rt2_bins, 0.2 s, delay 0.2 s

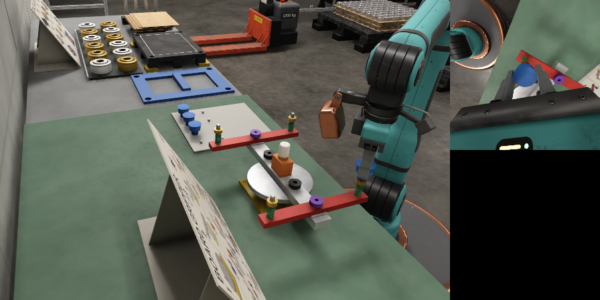R 389 209 165, 0 0 -100, 74 67 0, 40. Base. Camera 942 716 632, -34 -77 -54, -92 38 4

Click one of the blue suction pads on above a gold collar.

0 127 128 125 128 128 128 184 128 128 128
